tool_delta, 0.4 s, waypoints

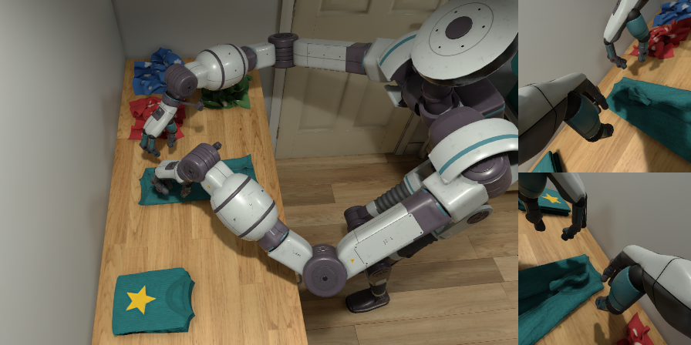R -273 1102 952, 1 100 0, -76 1 -65, 36, tips 21 30 153, 30 86 155, 6 86 154. L -206 1094 769, 1 100 1, 93 0 -38, 36, tips 21 -30 153, 30 -86 154, 6 -87 154. Base. Camera 2019, 4 79 61, 100 -5 0

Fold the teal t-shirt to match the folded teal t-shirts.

R496502502500500514499t500500500i500501500m500500500 L485467502501499487501t500500500i500500500m499500500 B500500500
